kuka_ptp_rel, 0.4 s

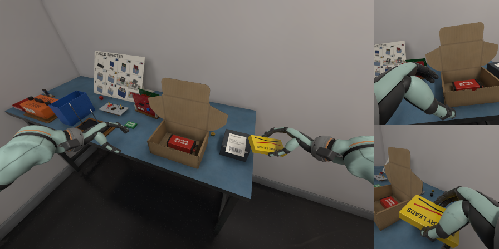R joints 14 69 -2 126 84 -52 65, 464 -238 205, 13 65 -75, 98 0 18, 51, tips 12 8 105, 18 71 105, 3 72 106. L joints 12 70 -1 126 85 -52 65, 462 245 204, 14 -64 -75, -98 -1 -17, 67, tips 12 1 105, 18 -79 106, 3 -79 106. Torso joints 238. Base. Camera 149 5 569, 74 4 -67, 5 -100 -1

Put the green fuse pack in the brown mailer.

R: PTP_REL {A1 1.26, A2 -0.27, A3 -1.07, A4 0.00, A5 -0.81, A6 -0.67, A7 1.13}
R: GRIP(36.1)
R: SET_thumb({thumb_x 1.1, thumb_y 0.2, thumb_z -0.1})
L: PTP_REL {A1 -0.26, A2 -0.08, A3 0.13, A4 -0.76, A5 0.80, A6 0.43, A7 -1.24}
L: GRIP(66.8)
SET_base({forward 13.0, left 33.0, turn_left -2.51})
